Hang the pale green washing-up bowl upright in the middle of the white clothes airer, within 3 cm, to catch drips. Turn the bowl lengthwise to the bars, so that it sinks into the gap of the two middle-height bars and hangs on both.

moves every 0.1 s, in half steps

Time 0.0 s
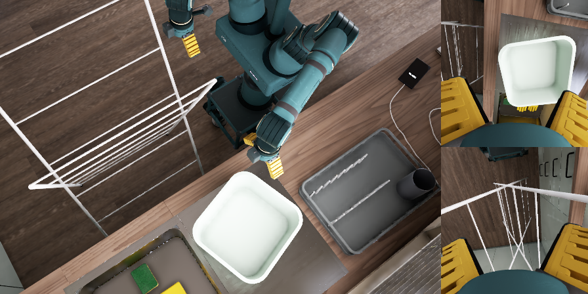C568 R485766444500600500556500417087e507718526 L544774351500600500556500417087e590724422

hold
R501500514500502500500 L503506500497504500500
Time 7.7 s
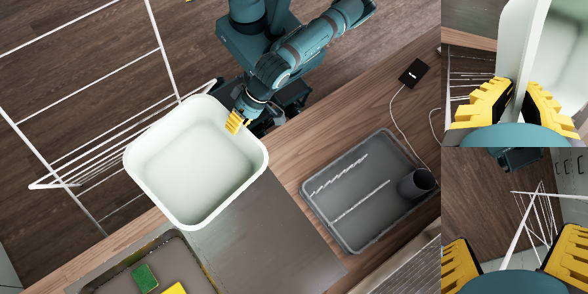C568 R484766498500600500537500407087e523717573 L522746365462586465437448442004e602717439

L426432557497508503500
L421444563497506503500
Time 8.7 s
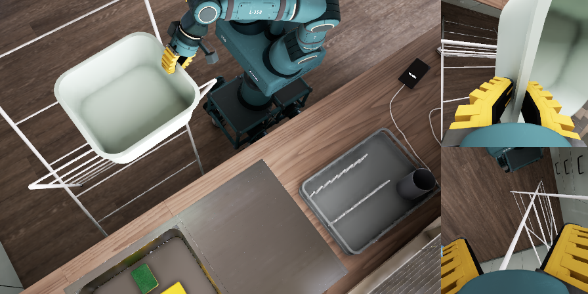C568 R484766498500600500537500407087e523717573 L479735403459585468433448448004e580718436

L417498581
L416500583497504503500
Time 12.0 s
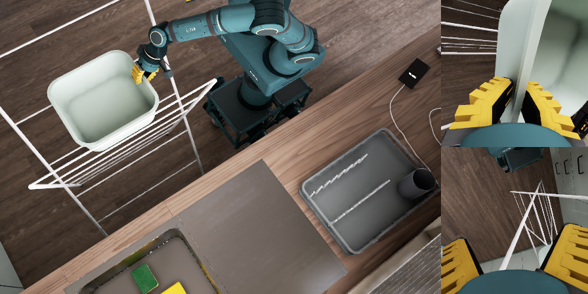C568 R484766498500600500537500407087e523717573 L448807435456585470431447451004e545728440

L500530500
L500528500
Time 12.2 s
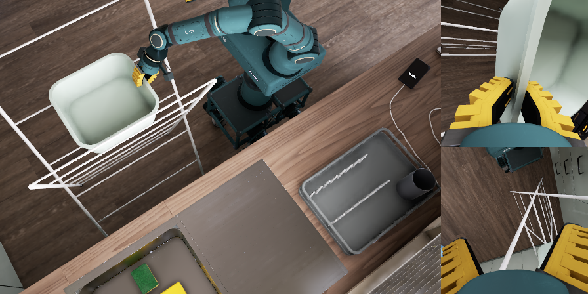C568 R484766498500600500537500407087e523717573 L448811435456585470430447451004e543729440

L501524501
L501514501
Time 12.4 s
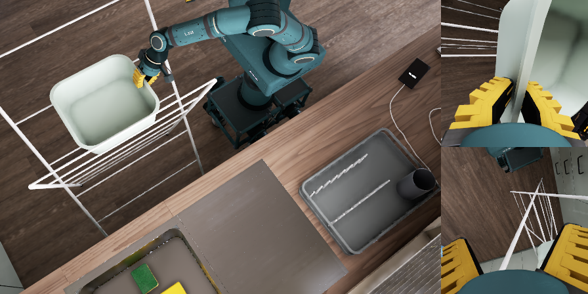C568 R484766498500600500537500407087e523717573 L448813435456585470430447452004e542730440

hold
hold
L499500501500500500540
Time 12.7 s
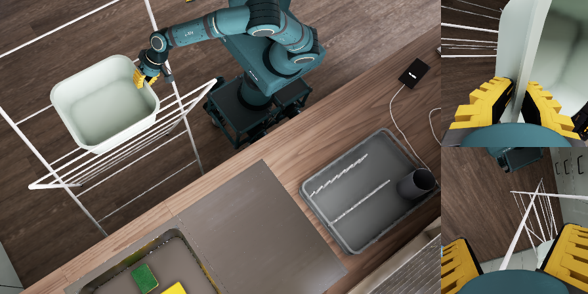C568 R484766498500600500537500407087e523717573 L448814435456585470430447452004e542730440

L499500501501500501540
L499500501501500501540
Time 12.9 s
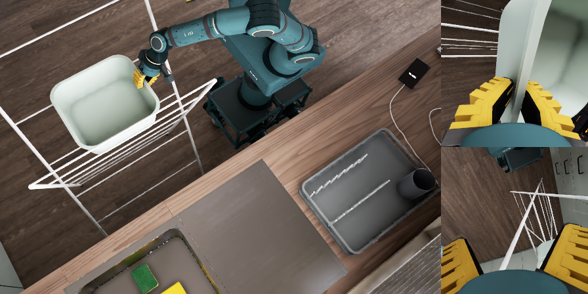C568 R484766498500600500537500407087e523717573 L448814435457585471430448451004e542730440

L499500501500500503540
L500500500499500501532
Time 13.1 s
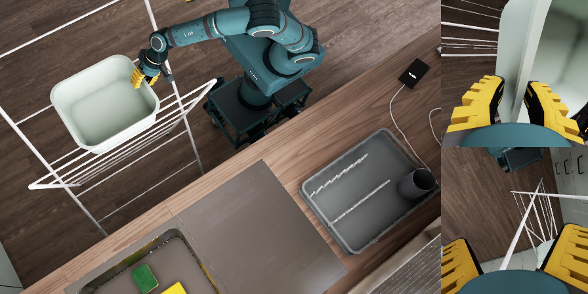C568 R484766498500600500537500407087e523717573 L448814435456585471430448451042e542730440

hold
L501496499500500500503
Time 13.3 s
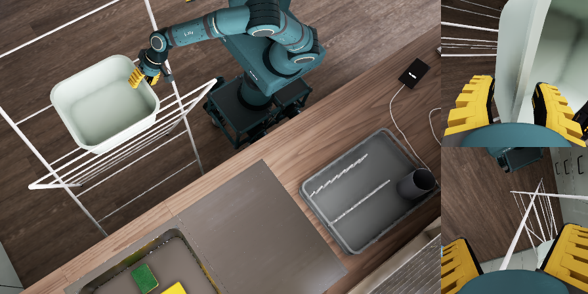C568 R484766498500600500537500407087e523717573 L448814435456585471430447452050e542730440

L506476503
L510450507500498500511
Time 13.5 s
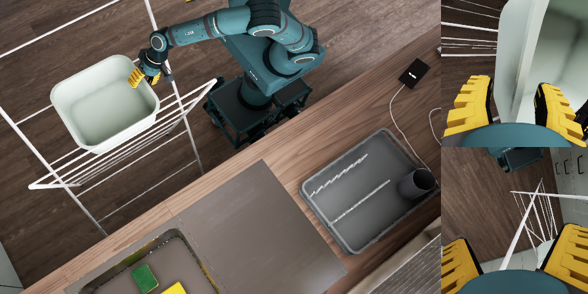C568 R484766498500600500537500407087e523717573 L448812435456585471430447452054e543729440

L512420508
L510402507500500500514
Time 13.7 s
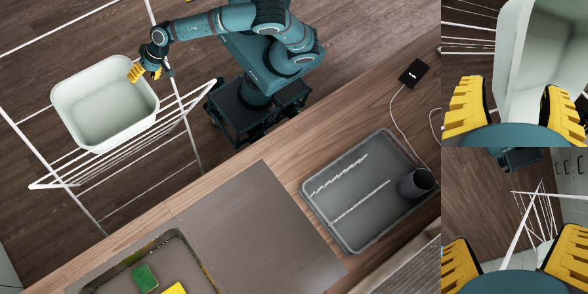C568 R484766498500600500537500407087e523717573 L449807436456585470431447451066e546727440

L504394501
L499396499500500500507
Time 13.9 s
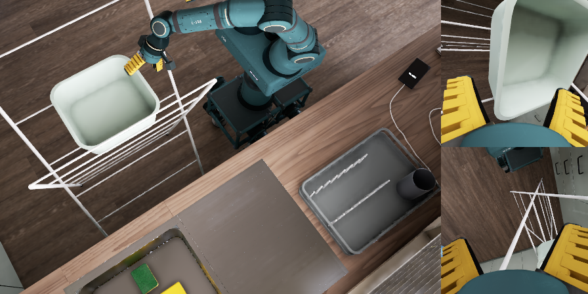C568 R484766498500600500537500407087e523717573 L450794436456585470431447451081e551725440

L496414499
L496440499
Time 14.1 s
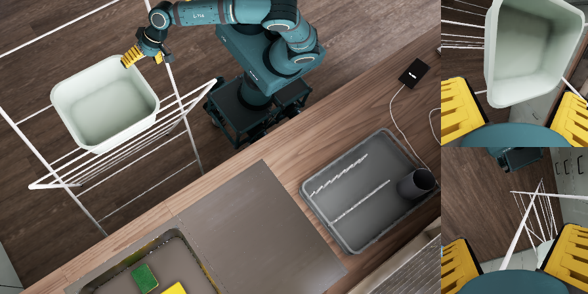C568 R484766498500600500537500407087e523717573 L450784436456585470431447451087e553724440

L499468499
L499488499
